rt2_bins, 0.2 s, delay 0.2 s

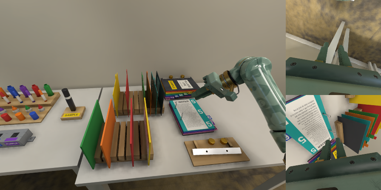R 548 -341 999, 41 50 -76, 10 81 58, 15. L 293 149 662, 19 -22 -96, 8 97 -21, 28. Base. Head -12 37. Camera 171 -19 1337, 78 -17 -60, -21 -98 0

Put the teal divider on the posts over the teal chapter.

0 131 157 139 99 128 128 220 128 128 128 128 128 128 189 128 128 128 128 128
